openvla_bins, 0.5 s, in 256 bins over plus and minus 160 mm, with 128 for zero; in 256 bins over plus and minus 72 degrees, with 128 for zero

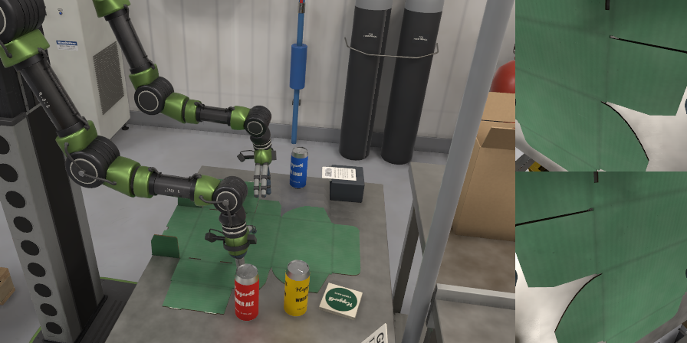R -28 226 1303, 19 49 85, 7 -87 48, 126, tips 0 -75 146, 12 74 147, -12 74 147. L 22 65 1568, 3 100 1, 20 -2 98, 126, tips 0 75 145, 12 -74 147, -12 -74 147. Base. Camera 943, 1 -85 -52

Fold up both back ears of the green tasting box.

129 134 134 128 128 128 255 128 128 128 128 128 128 128 128 128 129 137 132 128 128 128 255 128 128 128 128 128 128 128 128 128 128 128 128
